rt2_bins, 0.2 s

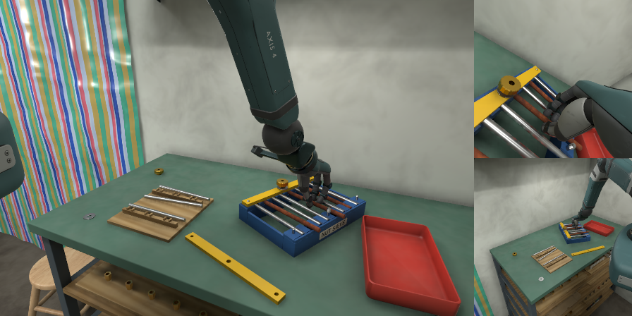R 515 -458 51, 9 -8 -99, 67 -73 12, 9, tips 15 35 125, 24 59 126, 6 59 125. Base. Camera -112 -331 393, 93 8 -36, 9 -100 0

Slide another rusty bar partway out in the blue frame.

0 128 128 128 128 128 128 225 128 128 128 128 129 128 128 127 128 128 128 128
